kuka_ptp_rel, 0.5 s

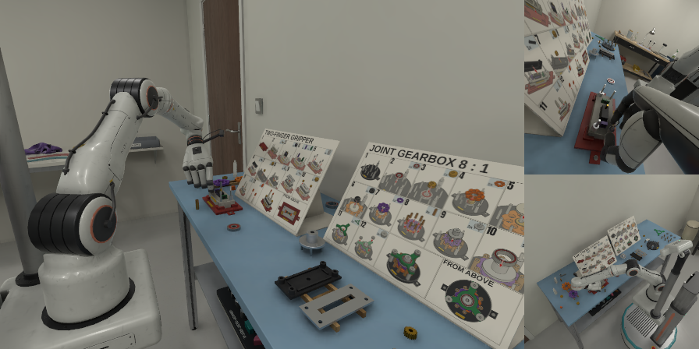R joints -57 42 69 -69 134 117, 447 394 39, 15 -11 -98, -28 -96 6, 9, tips 24 45 155, 25 89 156, 9 61 105, -14 57 94, -30 55 85. Torso joints 417. Base. Camera 163 -618 387, 43 86 -26, 89 -45 -1

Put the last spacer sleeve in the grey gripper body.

PTP_REL {A1 0.39, A2 -3.03, A3 -4.52, A4 -12.37, A5 14.41, A6 -14.89}
GRIP(14.7)
SET_thumb({thumb_x -0.1, thumb_y -4.1, thumb_z 0.0})
SET_index({index_x -1.0, index_y 4.2, index_z 0.1})
